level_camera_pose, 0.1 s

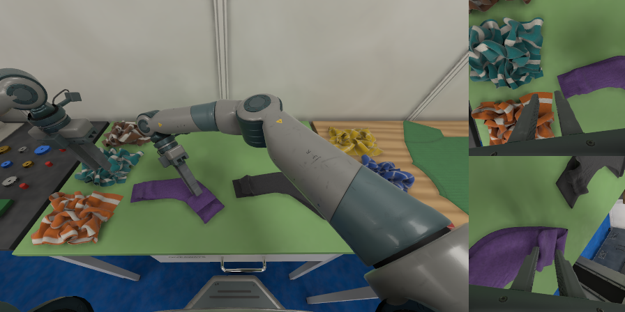R -131 526 310, 46 76 -47, 53 -66 -54, 31. L -427 436 346, 8 100 0, 100 -8 0, 30. Base. Head 0 48. Camera 1373, 0 75 67, 100 0 0
R467632327546576453553434446031 L393609337508600500600492500030 B500500500 E500500

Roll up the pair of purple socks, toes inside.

R467630328537585462559447439035
